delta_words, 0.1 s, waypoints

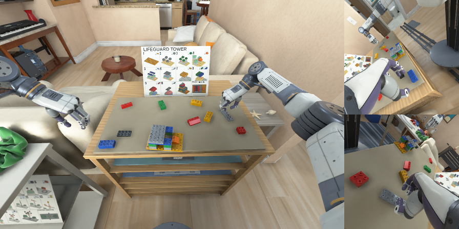R 294 467 504, -1 100 0, -96 -1 -27, 13, tips 17 27 106, 17 66 108, 6 43 74, -10 40 66, -21 39 59. L -352 358 307, 0 100 0, -100 0 0, 43, tips 15 -18 124, 24 -76 126, 7 -76 125, -10 -40 66, -21 -40 59. Base. Head 0 45. Camera 521, 0 71 71, 100 0 0

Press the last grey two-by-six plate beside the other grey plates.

R right 6 down 1 away 3 tipright 1 close 1t500500500i500500500m500500500r500500500l500500500 L up 1 tipaway 0 open 1t500501500i501500500m500500500r500500499l499500499 B500500499 E497500
